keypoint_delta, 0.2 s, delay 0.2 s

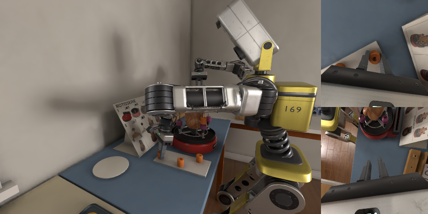R 279 145 1114, -8 87 -48, -99 0 16, 20. L -13 407 668, -19 98 -7, -35 0 94, 29. Base. Camera 435, -1 24 97, 100 3 0

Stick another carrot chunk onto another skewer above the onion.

R500500500 L501492501510500472490500526 B500500500
